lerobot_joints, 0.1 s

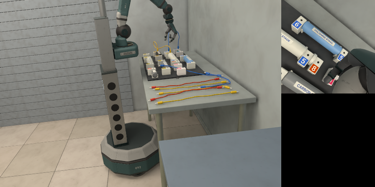R joints -1 6 127 40 16, 417 27 1053, -48 17 -86, 83 -22 -51, 14, tips 15 26 125, 15 68 126, 6 44 74. Torso joints 686. Base. Camera -169 -1700 1371, 16 91 -39, 97 -22 -10
{"j1.pos": -0.5, "j2.pos": 5.9, "j3.pos": 127.0, "j4.pos": 40.5, "j5.pos": 16.4, "grip.pos": 15, "thumb_x.pos": 14.9, "thumb_y.pos": 26.4, "thumb_z.pos": 124.6, "index_x.pos": 15.1, "index_y.pos": 67.8, "index_z.pos": 125.6, "middle_x.pos": 6.4, "middle_y.pos": 43.6, "middle_z.pos": 74.2, "t1.pos": 686.1, "forward.pos": 0.0, "left.pos": 0.0, "turn_left.pos": 0.0}

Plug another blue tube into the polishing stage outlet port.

{"j1.pos": 2.2, "j2.pos": 5.9, "j3.pos": 127.3, "j4.pos": 44.1, "j5.pos": 27.6, "grip.pos": 15, "thumb_x.pos": 14.8, "thumb_y.pos": 26.6, "thumb_z.pos": 124.6, "index_x.pos": 15.3, "index_y.pos": 68.2, "index_z.pos": 126.1, "middle_x.pos": 6.4, "middle_y.pos": 43.6, "middle_z.pos": 74.2, "t1.pos": 686.1, "forward.pos": 0.0, "left.pos": 0.0, "turn_left.pos": 0.0}
